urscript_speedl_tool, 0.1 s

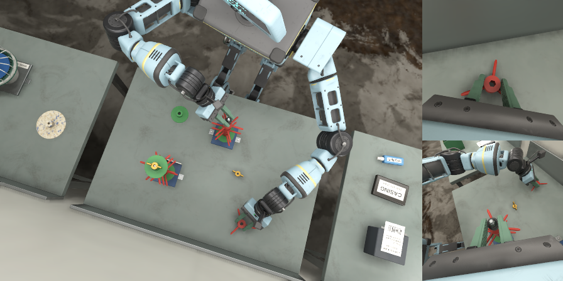R 63 907 263, 60 71 -38, -53 0 -85, 22. L 129 1140 -112, -52 71 -48, -67 0 74, 35. Camera 1960, 0 98 20, 100 0 0

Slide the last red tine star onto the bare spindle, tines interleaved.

speedl(in_tool([-0.039, 0.003, 0.039, 0.00, 0.00, 0.00]), a=5) # right
rq_move(255) # right
speedl(in_tool([0.000, 0.000, 0.000, 0.00, 0.00, 0.00]), a=5) # left
rq_move(255) # left
